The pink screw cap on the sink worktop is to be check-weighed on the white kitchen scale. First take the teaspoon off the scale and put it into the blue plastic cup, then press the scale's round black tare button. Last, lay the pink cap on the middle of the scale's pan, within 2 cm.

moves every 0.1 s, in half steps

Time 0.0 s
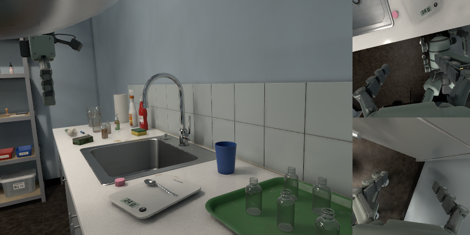C508 R487714270527596503557487419116e401640221 L418512406500600500548500412116e345491388

L500500500500500500460
L509504500500504500460e507504510
L523510502500510500460e516508525
L544520504500518500500e530514541
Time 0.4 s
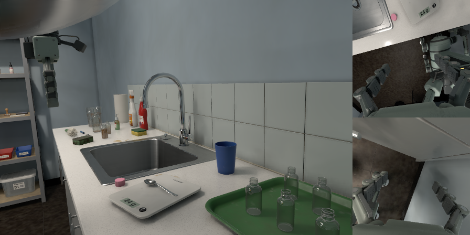C508 R487714270527596503557487419116e401640221 L422513406500600500543500410113e347492391

L560528505500526500500e544514546
L571534504500532500460e552508535
L575536504499534498460
L577536503499534498460e560510529
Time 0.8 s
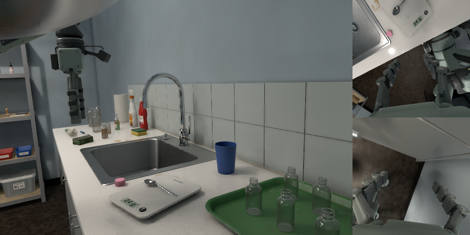C508 R487714270527596503557487419116e401640221 L438521407500600500519500402061e358493399

L578536505499534498460e566514531
L579536507500534500472e564510523
L577536503500534500500
L575538504499534498500e561514517
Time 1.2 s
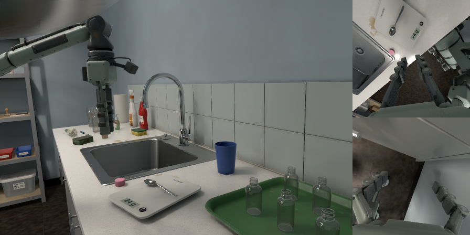C508 R487714270527596503557487419116e401640221 L455529408499600500493500400026e374495404

L573542505501536497500e560526525
L570546507501536497500
L568546503499534498500
L563548503500534500500
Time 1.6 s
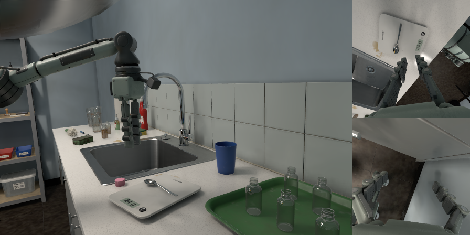C508 R487714270527596503557487419116e401640221 L471539409499600500466500406026e387500407

L563552506502534499500e554526512
L560556505499534498500e551540523
L556560502499534498500e550550527
L552560502501534497500e546552527
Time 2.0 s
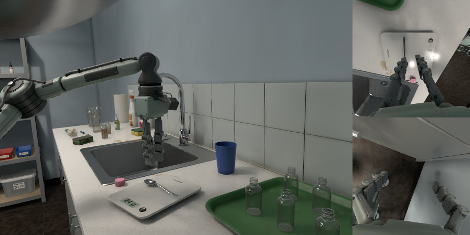C508 R487714270527596503557487419116e401640221 L484552410499600500442500418026e400508411

L546558503501532497500e540552523
L535550503500524500500e533546518
L523538502500516500500e521534512
L512520501499510498500e508518507
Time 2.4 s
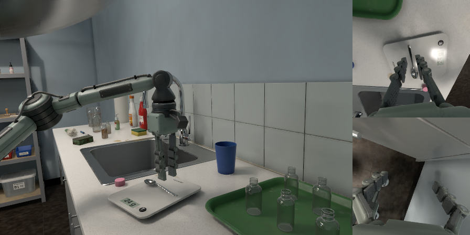C508 R487714270527596503557487419116e401640221 L491562410500600500429500429026e408518415

Le502506504
L500500500
hold
hold
L500512500
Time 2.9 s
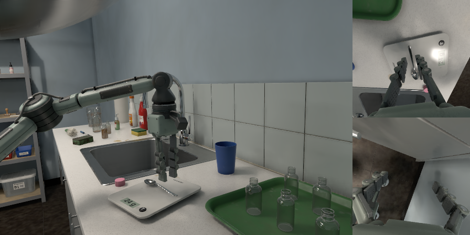C508 R487714270527596503557487419116e401640221 L491562410500600500429500430026e408519415

L500532500500502500500
L499542503
L499540503
L499532503
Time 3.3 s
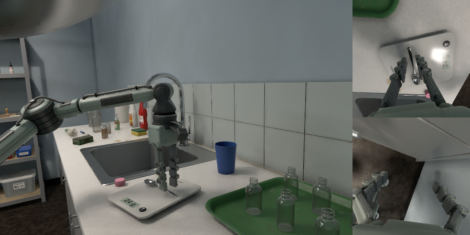C508 R487714270527596503557487419116e401640221 L491570410500600500428500431026e407521417

L500526500
L500516500
L500510500500500500474
hold
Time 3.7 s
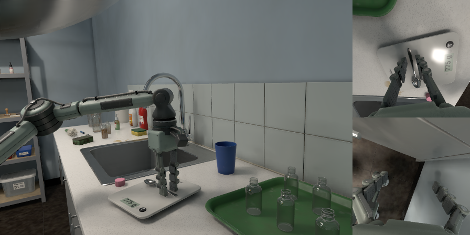C508 R487714270527596503557487419116e401640221 L491573411501600500428500430026e407522418

hold
hold
hold
hold
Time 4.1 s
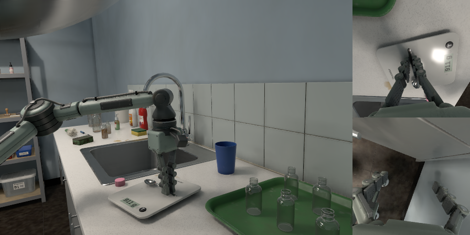C508 R487714270527596503557487419116e401640221 L491573410500600500428500431008e407522418

hold
hold
L501494502
L503476501
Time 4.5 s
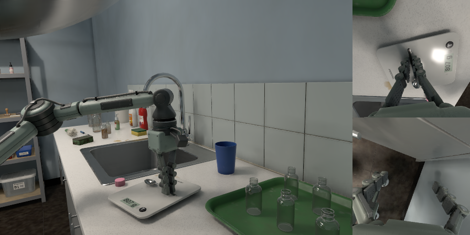C508 R487714270527596503557487419116e401640221 L491573411500600500428500430007e407522418

L506446504500498496500
L511426508498492490500
L518426516495486480500
L526436523494482474500e482494504
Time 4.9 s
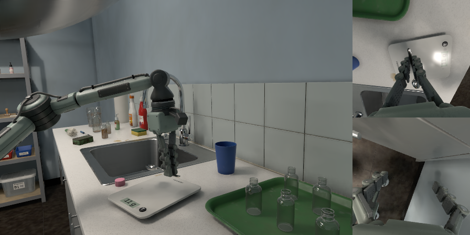C508 R487714270527596503557487419116e401640221 L493559413508600498433504426007e406518416

L530440526493480470500e481498507
L530444526493478470500e481498507
L530444526494478469500
L531446527494480469500
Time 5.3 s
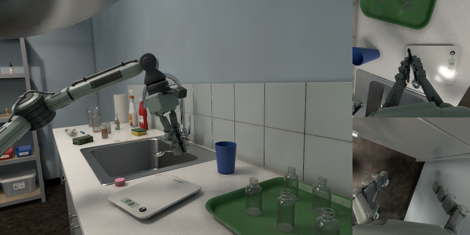C508 R487714270527596503557487419116e401641221 L500546418531595496448514416007e401518417

L531448527493480470500
L532454529493478470500
L534460530493478470500
L537462531493478470500
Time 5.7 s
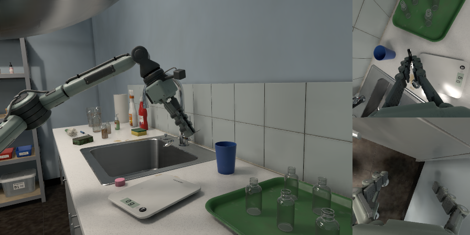C508 R487714270527596503557487419116e401641221 L507535425552585497466518408007e398518419

L539468535494480469500
L539472537494480469500
L539478537493478470500
L542480538493478470500
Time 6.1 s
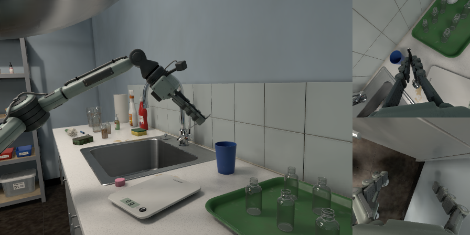C508 R487714270527596503557487419116e401641221 L516529433570571503485519403007e396519420

L543484539494478469500
L544488541494478469500
L545492543493480470500
L545494543493480470500
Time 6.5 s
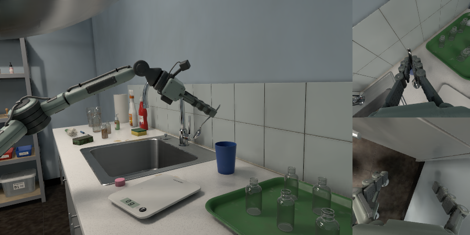C508 R487714270527596503557487419116e401641221 L526525442583554512505514401007e396522422

L547498544494478469500
L547498544494478469500e518518505
L547502542493480472500
L544504541494482474500
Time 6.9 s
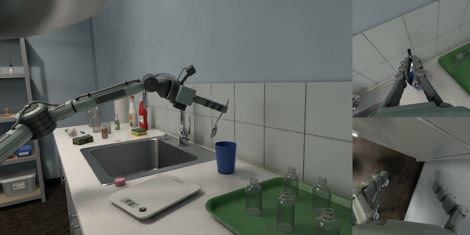C508 R487714270527596503557487419116e401640221 L536525452590536524523506403007e400526422

L532502531495484480500
L520502519498490486500
L511500510
L504502503499498498500
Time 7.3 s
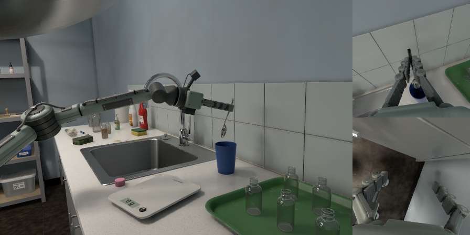C508 R487714270527596503557487419116e401640221 L542525457592526530531500405007e404526422

hold
hold
L498520501
L498542501
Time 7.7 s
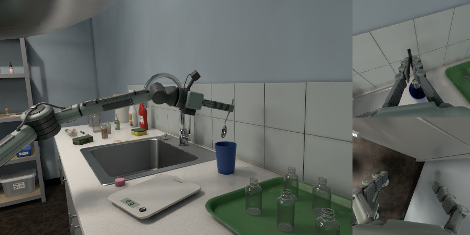C508 R487714270527596503557487419116e401640221 L542527457592526531532500405007e403526422

L498560501
L498568501
L499572498
L497572499
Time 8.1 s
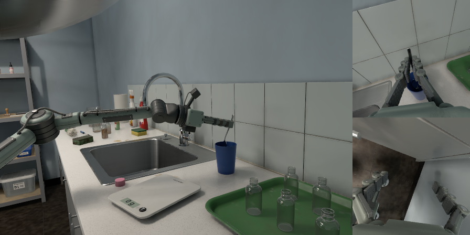C508 R487714270527596503557487419116e401640221 L541543457592526531532500405007e401531425

L497562499
L497546499e500508504
L499532498
L499524498500500500510
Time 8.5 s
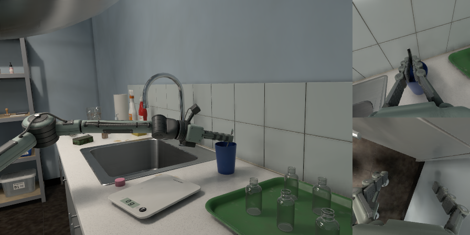C508 R487714270527596503557487419116e401640221 L541553457592526531532500405007e400534426

L497514499500500500509
hold
L500500500
hold
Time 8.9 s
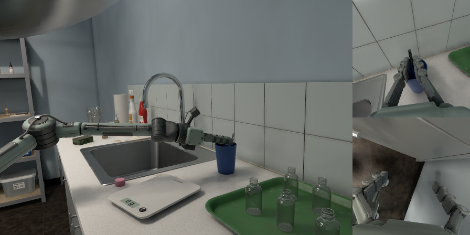C508 R487714270527596503557487419116e401640221 L541554457592525531532500405016e400534426

hold
hold
hold
L484488494e484482499
L465474486499500503500e465466497
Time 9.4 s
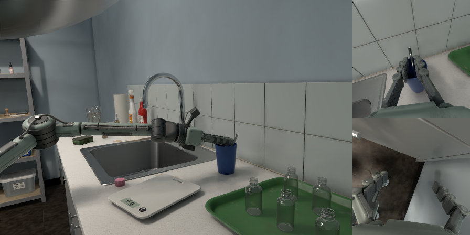C508 R487714270527596503557487419116e401640221 L539554456592526531532500405016e399533426

L444460471499500507500e447456496
L433462457495500513484
L427470439492500521500
L429484425490500531500
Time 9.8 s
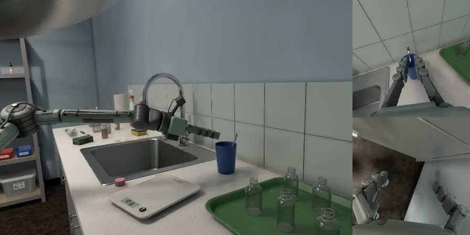C508 R487714270527596503557487419116e401640221 L525546447589535530532500405016e386523424

L432492417489500536500
L432498417488500536500e473470484
L432502417488502536500
L432506417488502539500
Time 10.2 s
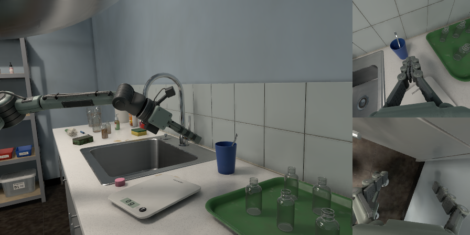C508 R487714270527596503557487419116e401640221 L510545429576559526532500405000e378515421

L433508414488500539500
L434512416488500539500
L435522420487500537500
L438530425487500537500
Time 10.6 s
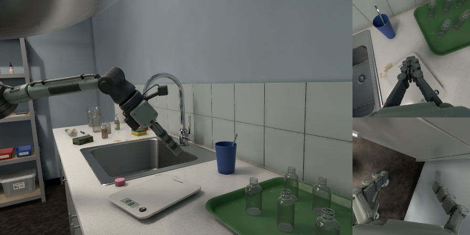C508 R487714270527596503557487419116e401640221 L495548411557580520532501405000e377508416

L442542428489500538500
L445550431488500536500e522490490
L449556438488500536500
L455558446488500535500
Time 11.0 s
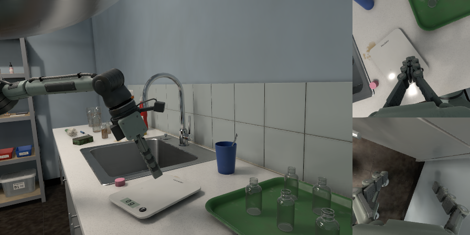C508 R487714270527596503557487419116e401640221 L483558397533593513532502405000e381505413

L467550458490500527500
L479536475494500516500
L490518487495500509500
L496506495
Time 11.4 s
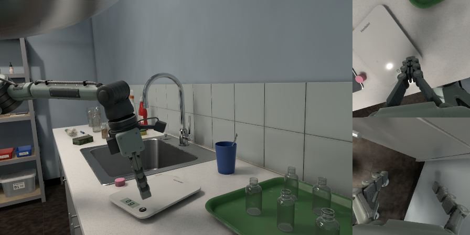C508 R487714270527596503557487419116e401640221 L477566390520598508532501405000e385505412

hold
hold
L500514500
L499528498
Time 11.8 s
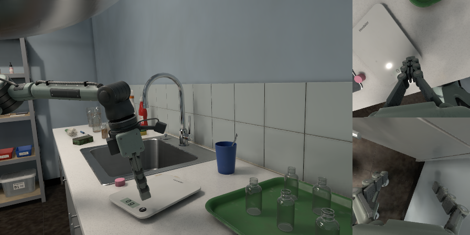C508 R487714270527596503557487419116e401640221 L477567390519598508532501405000e385505413

L499528498
L499520498
L499518498
L500516500
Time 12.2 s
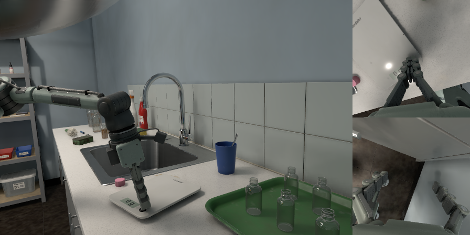C508 R487714270527596503557487419116e401640221 L477573390519598508532501405000e385506414

L500510500
hold
hold
L499490503
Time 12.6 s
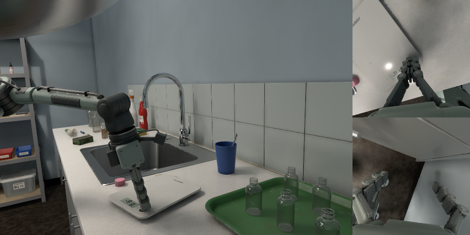C508 R487714270527596503557487419116e401640221 L477573390520598508532501405000e385507414

L495472509501500502540
L482458533500500500540
L469454557500500500540
L460464574500500500540e448528527
